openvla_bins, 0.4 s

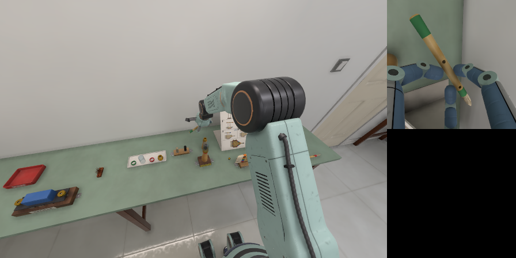R 44 -26 835, -10 31 95, 35 -88 32, 20, tips 0 -21 133, 10 6 148, -19 9 133. Base. Camera 698, 0 -72 -70

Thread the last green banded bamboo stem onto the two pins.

158 114 86 133 103 49 9 128 128 128 128 128 128 128 128 128 128 128 128
